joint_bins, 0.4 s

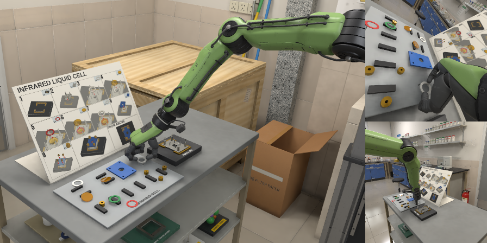R joints -56 78 70 -7 109, 231 -697 10, -5 -7 -100, 76 -65 1, 15, tips 17 25 107, 17 67 108, 6 44 66, -10 41 59. Torso joints 801. Base. Camera 1070 -47 658, -78 -47 -42, -54 84 7

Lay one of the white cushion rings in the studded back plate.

125 131 128 129 132 0 128 131 127 129 126 127 128 128 126 128 129 126 161 128 128 128
